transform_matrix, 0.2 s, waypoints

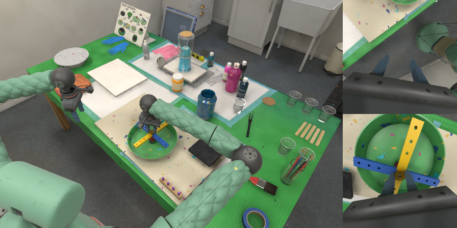R 672 4 129, 0 -1 -100, -14 99 -1, 27. L 498 280 317, 0 -1 -100, -92 -39 0, 57. Base. Camera 8 -401 1061, 64 28 -72, 40 -92 0
right matrix: -0.990 -0.140 0.004 0.672 -0.140 0.990 -0.006 0.004 -0.003 -0.006 -1.000 0.129; gripper: 0.027
left matrix: 0.393 -0.920 0.001 0.498 -0.920 -0.393 -0.005 0.280 0.006 0.001 -1.000 0.317; gripper: 0.057
base: 0.000 0.000 0.000

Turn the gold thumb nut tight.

right matrix: -0.768 0.641 0.008 0.673 0.641 0.768 -0.008 0.003 -0.011 -0.001 -1.000 0.129; gripper: 0.015
left matrix: 0.400 -0.917 0.002 0.498 -0.917 -0.400 -0.001 0.281 0.002 -0.001 -1.000 0.317
